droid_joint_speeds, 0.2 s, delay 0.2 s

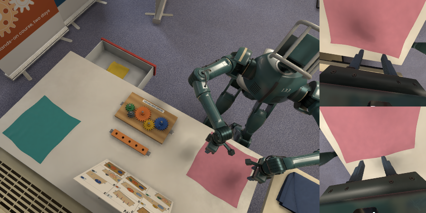R joints 106 27 -102 81 -76 87 -35, 533 -131 895, 3 0 -100, 100 -6 3, 50. L joints 108 23 -105 77 -73 85 -43, 543 114 894, 3 -1 -100, -100 6 -4, 51. Torso joints 255. Base. Camera 934 -277 1955, -40 -17 -90, -51 86 6

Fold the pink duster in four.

[-0.09, -0.10, -0.14, -0.22, 0.06, -0.13, -0.15, 0.55, -0.17, -0.09, -0.02, -0.22, -0.02, -0.07, -0.12, 0.53, 0.001, 0.000, 0.000, 0.00]
